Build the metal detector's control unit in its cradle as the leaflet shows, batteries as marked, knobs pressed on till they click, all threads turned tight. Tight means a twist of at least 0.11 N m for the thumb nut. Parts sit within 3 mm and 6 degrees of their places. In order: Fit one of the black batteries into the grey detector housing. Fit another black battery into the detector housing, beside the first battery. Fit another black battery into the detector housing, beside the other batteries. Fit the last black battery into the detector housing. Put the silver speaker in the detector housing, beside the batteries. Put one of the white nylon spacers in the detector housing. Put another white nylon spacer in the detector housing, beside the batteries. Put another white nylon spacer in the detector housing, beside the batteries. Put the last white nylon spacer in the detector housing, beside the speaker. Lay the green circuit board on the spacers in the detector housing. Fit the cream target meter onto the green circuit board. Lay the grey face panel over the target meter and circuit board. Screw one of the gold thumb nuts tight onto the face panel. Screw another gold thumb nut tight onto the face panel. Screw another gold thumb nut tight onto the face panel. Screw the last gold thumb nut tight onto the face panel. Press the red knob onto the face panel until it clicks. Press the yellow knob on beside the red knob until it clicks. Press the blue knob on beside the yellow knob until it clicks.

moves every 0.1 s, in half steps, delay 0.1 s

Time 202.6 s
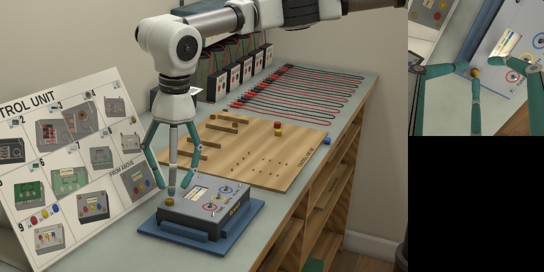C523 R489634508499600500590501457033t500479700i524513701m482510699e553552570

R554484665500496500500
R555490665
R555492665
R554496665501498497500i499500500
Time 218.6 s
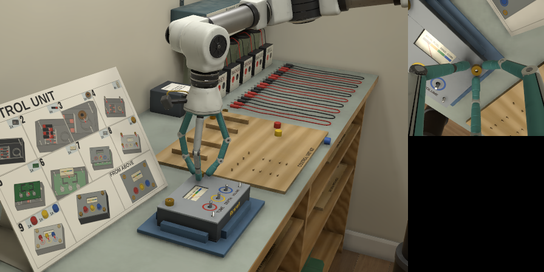C523 R503640534500600500508500600025t500481699i516509699m484509699e562554599

R501498497500340500500
R501498497499340498500
R501498497499338498500
R502500499500338500500
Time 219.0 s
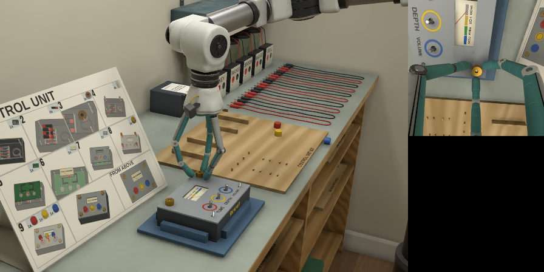C523 R503640534500600500427500569025t500481699i516509699m484509699e562552599

R501500497500338500500t500502500i498499500m502499500
R501498497500340500500t500505500i496498500m504498500
R501498497500348500500
R501498497500388500500t500505500i497498500m504498500
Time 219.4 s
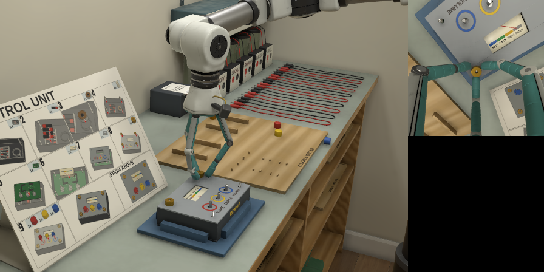C523 R503640534500600500401500486018t500485699i514508699m486508699e561550599

Rt500505500i497498500m500501500
R501498497500474500500t500501500i496498500m499500500
Rt500501500i499500500m501499500
Rt500507497i493496497m510495497
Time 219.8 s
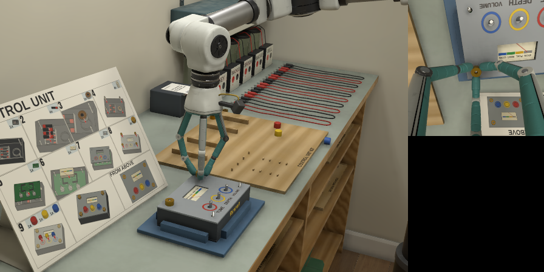C523 R503640534500600500413500450015t500487700i511507700m486508700e561549599

Rt500513495i487492494m516491494
hold
R501498497500526500500t500512496i487492495m515491494
R501498497500574500500
R501498497500618500500t500512496i486493495m515490494
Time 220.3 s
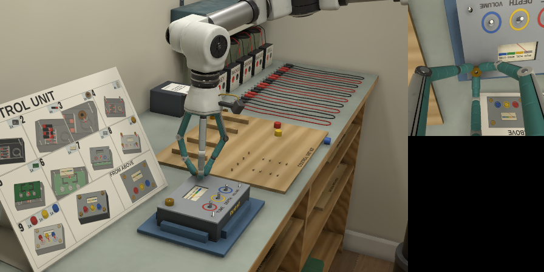C523 R503640534500600500412500452012t500489699i510505699m488507699e561549599

R501498497500646500500i485494494m515489493
R501498497500656500500t500513496i484494494m515488494
R502498499500660500500m515487493
R502498499500662500500t500514495i482493493m516486492
